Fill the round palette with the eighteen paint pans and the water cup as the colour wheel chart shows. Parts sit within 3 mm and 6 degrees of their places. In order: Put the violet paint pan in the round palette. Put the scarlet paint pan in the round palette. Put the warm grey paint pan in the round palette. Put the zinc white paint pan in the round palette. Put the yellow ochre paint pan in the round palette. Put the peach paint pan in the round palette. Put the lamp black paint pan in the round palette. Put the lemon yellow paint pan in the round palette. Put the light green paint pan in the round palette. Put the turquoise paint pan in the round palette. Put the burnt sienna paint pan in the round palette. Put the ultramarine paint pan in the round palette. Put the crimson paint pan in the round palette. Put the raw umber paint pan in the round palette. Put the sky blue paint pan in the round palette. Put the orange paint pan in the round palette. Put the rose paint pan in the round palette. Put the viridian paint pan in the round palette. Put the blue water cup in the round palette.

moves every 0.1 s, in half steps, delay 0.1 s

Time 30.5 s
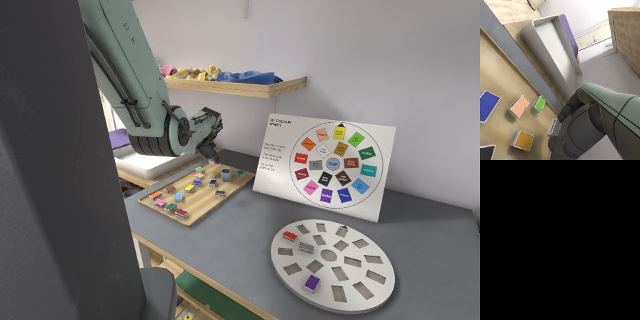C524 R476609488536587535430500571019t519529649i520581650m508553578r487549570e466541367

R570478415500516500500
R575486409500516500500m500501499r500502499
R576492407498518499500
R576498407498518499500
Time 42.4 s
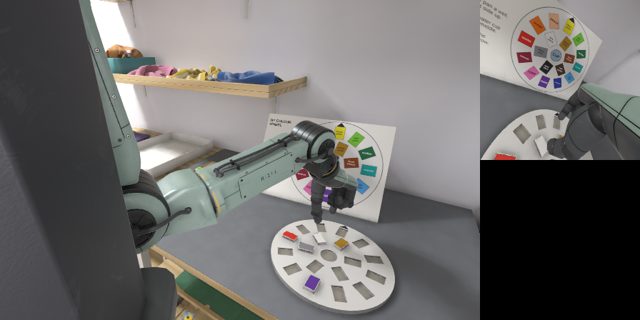C524 R560602387500600500579500561027t519525649i520588650m508553587r487549579e466556320

R408488583501494502500
R406496583501494502500
R406500581502494501500
R406500581502494501500
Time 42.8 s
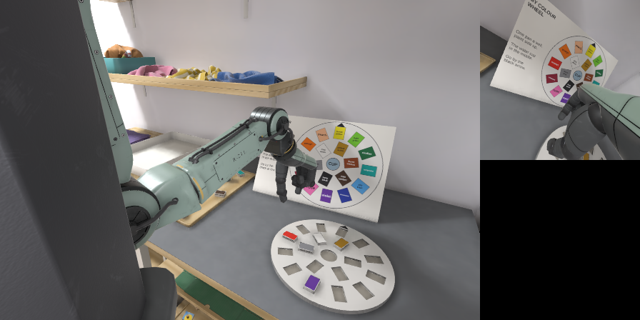C524 R539599406500600499577500564027t519525649i520588650m508553589r487549579e462556320

R406500581501494502500
R408502583501494502500
R408502583501494502500
R408500583501494502500
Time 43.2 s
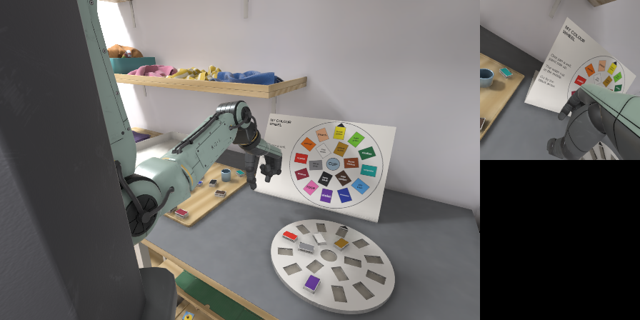C524 R519599424501600499574500567027t519525649i520588650m508553589r487549579e462555324

R408502583502494501500
R406512581502494501500
R406520581501494502500
R408528583501494502500
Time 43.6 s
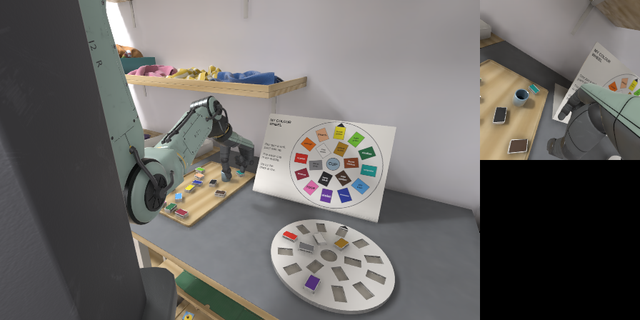C524 R499601442501600500571500570027t519525649i520588650m508553589r487549579e462554334

R408534583501494502500
R408538581502494501500
R409538578502494501500
R419534569501494502500
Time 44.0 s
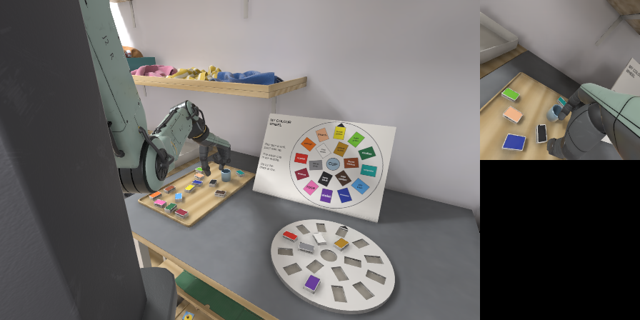C524 R478608460500600499568500573027t519525649i520588650m508553589r487549579e459550350

R435530557
R458524538502498501500
R479514520
R493506506
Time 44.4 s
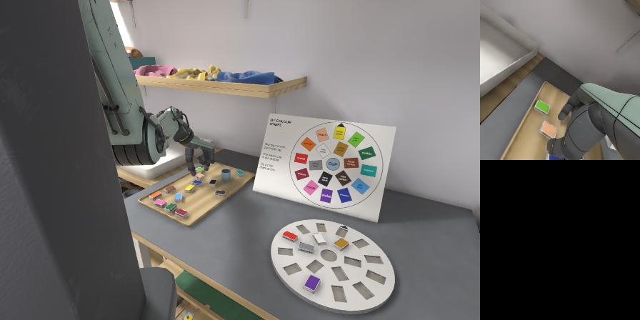C524 R464615473500600499566500575027t519525649i520588650m508553589r487549579e454544363

hold
hold
hold
hold
